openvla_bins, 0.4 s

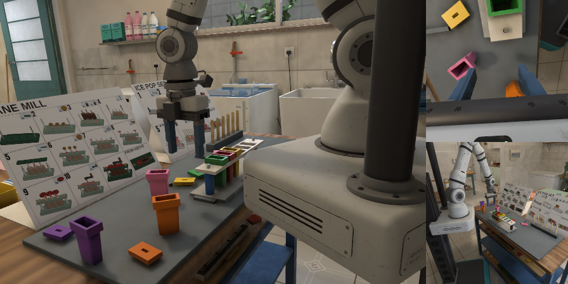R -61 17 721, 6 96 27, 84 10 -54, 66. Base. Camera 1171, -5 -96 -26

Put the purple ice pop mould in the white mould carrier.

83 149 74 128 132 130 153 128 128 128
